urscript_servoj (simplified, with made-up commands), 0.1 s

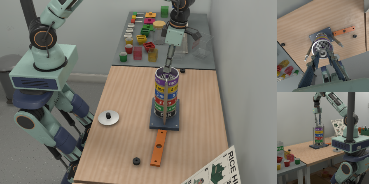R joints -24 42 -48 78 28 81 -18, 554 -41 280, -14 2 -99, -12 -99 0, 31. Torso joints 354. Base. Camera 568 -1011 934, -11 76 -64, 99 12 -2
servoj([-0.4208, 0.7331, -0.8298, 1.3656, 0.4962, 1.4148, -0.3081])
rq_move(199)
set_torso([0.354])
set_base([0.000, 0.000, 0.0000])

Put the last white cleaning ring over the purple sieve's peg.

servoj([-0.4203, 0.7389, -0.8245, 1.3801, 0.4993, 1.3965, -0.3119])
rq_move(255)
